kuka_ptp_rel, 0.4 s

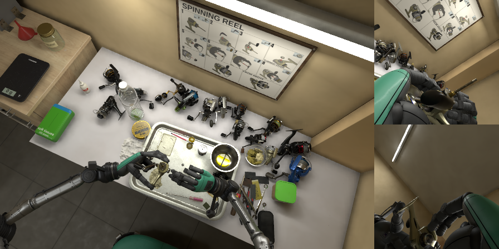R joints 95 31 -123 73 54 87 20, 517 7 218, 10 99 0, -30 3 95, 20, tips 15 29 125, 23 64 125, 6 64 125, -10 40 66, -22 39 60. L joints 40 61 -43 116 140 -17 16, 502 60 231, -10 -99 0, -99 10 6, 85, tips 15 6 125, 23 -91 126, 6 -97 126, -10 -43 56, -22 -42 51. Torso joints 199. Base. Camera 399 -78 1039, 34 12 -93, 35 -94 0

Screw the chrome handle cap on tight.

R: PTP_REL {A1 3.33, A2 -3.43, A3 2.40, A4 -9.46, A5 -20.38, A6 5.60, A7 -22.00}
R: GRIP(19.8)
L: PTP_REL {A1 0.01, A2 -0.03, A3 -0.01, A4 -0.05, A5 -0.01, A6 -0.02, A7 -0.01}
L: GRIP(69.3)
L: SET_thumb({thumb_x -0.9, thumb_y -0.9, thumb_z 0.1})
L: SET_index({index_x 0.5, index_y -1.0, index_z 0.2})
